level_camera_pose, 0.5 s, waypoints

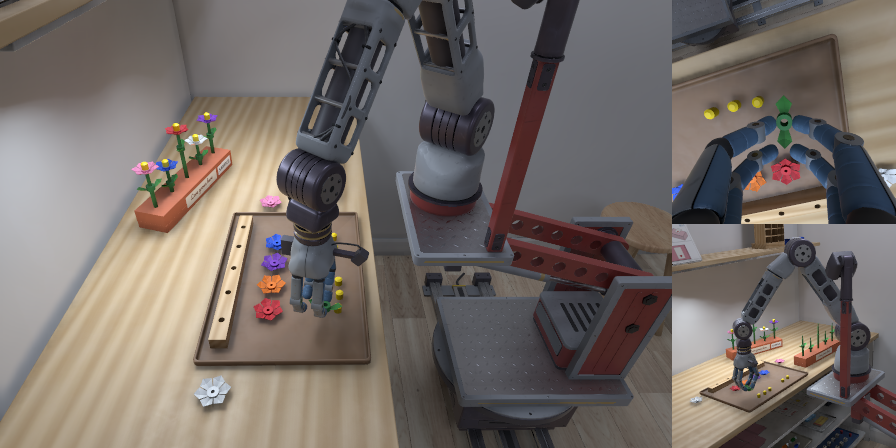R -32 599 562, 0 100 0, -24 0 -97, 16, tips 18 -15 147, 18 17 146, -18 14 146, -18 -15 146. Base. Camera 658, 1 60 80, 100 -1 0
R492650391500600500476500403016t500500500i500500500m500500500r500500500 B500500500

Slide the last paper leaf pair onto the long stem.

R488638418500600500450500413014t500501500i500498500
